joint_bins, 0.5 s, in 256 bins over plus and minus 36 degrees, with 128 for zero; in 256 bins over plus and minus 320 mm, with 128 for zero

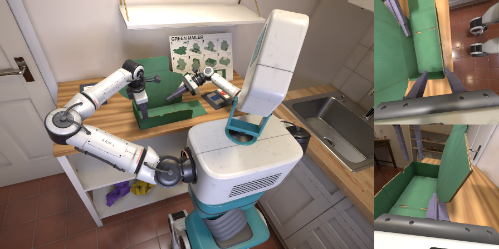R joints 72 9 -55 47 113 -73 -70, 592 85 50, -8 88 -46, 100 9 -1, 2. L joints 128 58 -111 111 -72 81 -36, 454 245 109, 21 -13 -97, -98 -9 -19, 57. Torso joints 307. Base. Camera -276 339 767, 65 -29 -71, -32 -94 9

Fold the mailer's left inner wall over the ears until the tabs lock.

128 128 128 128 128 128 128 79 92 155 136 113 175 102 81 72 128 128 128 128
